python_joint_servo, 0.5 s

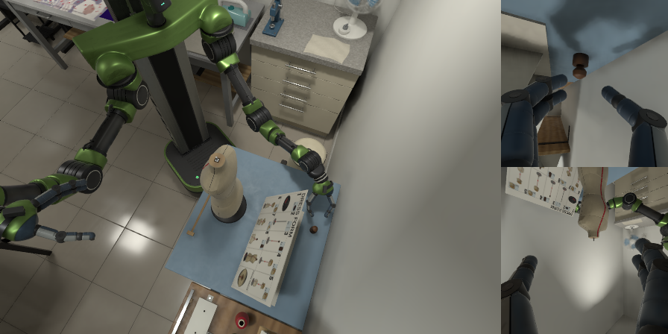R joints 52 85 70 77 -103 -139, 554 -486 1328, 23 85 -47, -97 22 -9, 126, tips 0 -73 146, 12 72 147, -12 71 147. L joints 1 45 61 0 -42 -114, 897 145 835, 59 -59 -56, 71 71 0, 45, tips 0 31 146, 12 -30 146, -12 -31 147. Torso joints 392. Base. Camera 928 -276 1921, -33 27 -91, 62 79 1
right.servo_j([0.899, 1.479, 1.213, 1.343, -1.801, -2.432])
right.gripper.move(0.126)
right.move_thumb(0.000, -0.073, 0.146)
right.move_index(0.012, 0.072, 0.147)
right.move_middle(-0.012, 0.071, 0.147)
left.servo_j([0.010, 0.793, 1.073, 0.004, -0.730, -1.982])
left.gripper.move(0.045)
left.move_thumb(0.000, 0.031, 0.146)
left.move_index(0.012, -0.030, 0.146)
left.move_middle(-0.012, -0.031, 0.147)
torso.move(0.392)
base.move(0.000, 0.000, 0.000)

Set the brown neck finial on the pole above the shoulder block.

right.move_index(0.012, 0.073, 0.147)
right.move_middle(-0.012, 0.072, 0.147)
left.servo_j([-0.015, 0.818, 1.027, -0.010, -0.711, -1.967])
base.move(0.000, 0.000, -0.001)
